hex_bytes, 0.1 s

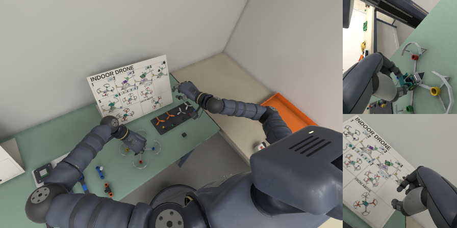R 128 642 554, -39 81 43, -62 -58 53, 9, tips 16 30 124, 15 64 125, 6 43 74, -10 40 66, -21 39 60. L -26 801 316, 28 91 31, -76 2 65, 8, tips 16 -30 124, 16 -61 126, 7 -45 63, -10 -43 56, -22 -42 51. Base. Camera 845, 14 83 55, 99 -16 0

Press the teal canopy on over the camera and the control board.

800800800800800800E59800800800800800800800800800800800800800800800800800800800800800FFF800800800800800800800800800800800800800800800800800800
